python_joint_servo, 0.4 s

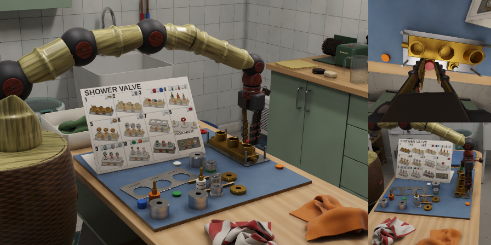R joints -1 67 8 38 0 66 164, 868 16 75, 0 0 -100, -29 96 0, 27. Torso joints 329. Base. Camera -146 -1507 755, 42 85 -32, 90 -44 1
arm.servo_j([-0.019, 1.165, 0.148, 0.666, -0.003, 1.151, 2.869])
arm.gripper.move(0.027)
torso.move(0.329)
base.move(0.000, 0.000, 0.000)

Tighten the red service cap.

arm.servo_j([-0.020, 1.162, 0.150, 0.670, -0.004, 1.150, 2.810])
arm.gripper.move(0.042)
